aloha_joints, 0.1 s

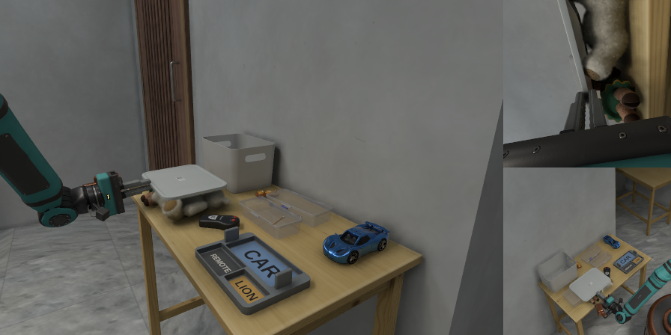R joints -4 6 139 -115 78 58, 638 -156 73, 52 -85 8, 4 -7 -100, 8. Base. Camera -204 -440 370, 96 -2 -28, -2 -100 1
[-0.072, 0.097, 2.422, -2.013, 1.365, 1.017, 0.07, 0.000, 0.000, 0.000]

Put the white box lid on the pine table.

[-0.071, 0.097, 2.422, -2.014, 1.365, 1.016, 0.24, 0.000, 0.000, 0.000]
